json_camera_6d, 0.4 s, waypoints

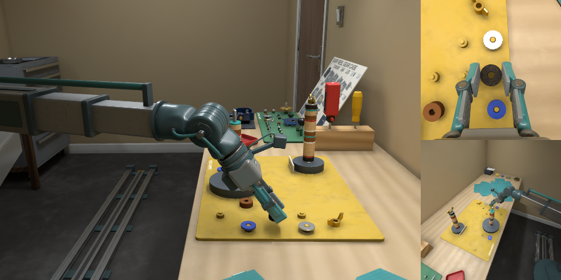R 137 144 761, 62 76 19, -7 30 -95, 32. Base. Camera 424, -3 -95 -30
{"arm": {"position": [0.137, 0.144, 0.761], "rotation": [0.782, -0.575, -0.240, -0.070, 0.301, -0.951], "gripper": 0.032}, "base": [0.000, 0.000, 0.000]}

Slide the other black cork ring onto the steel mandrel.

{"arm": {"position": [0.103, -0.003, 0.821], "rotation": [0.782, -0.576, -0.240, -0.071, 0.300, -0.951], "gripper": 0.024}, "base": [0.000, 0.000, 0.000]}
